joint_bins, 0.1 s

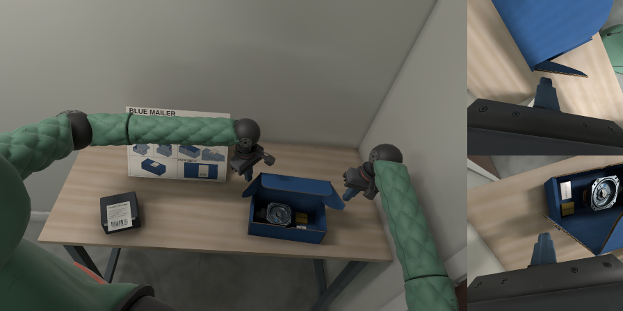R joints 35 50 -35 89 69 -94 6, 783 -460 1021, -5 20 -98, -27 94 21, 0. L joints 59 18 -77 94 61 -86 136, 728 -128 1023, 3 -14 -99, -90 44 -9, 0. Torso joints 934. Base. Camera 65 -262 1882, 64 19 -75, 35 -93 7

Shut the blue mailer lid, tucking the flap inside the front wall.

128 128 128 128 128 128 128 0 128 128 128 129 127 129 129 93 128 128 128 128
